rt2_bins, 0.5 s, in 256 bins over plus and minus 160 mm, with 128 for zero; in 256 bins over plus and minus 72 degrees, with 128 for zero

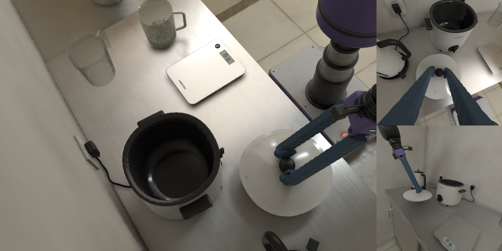R 355 -620 1017, -19 -38 -91, -90 44 1, 42. Camera 556 -914 1979, -42 13 -90, 53 84 -12

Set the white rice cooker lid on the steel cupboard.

0 127 128 89 128 128 128 211
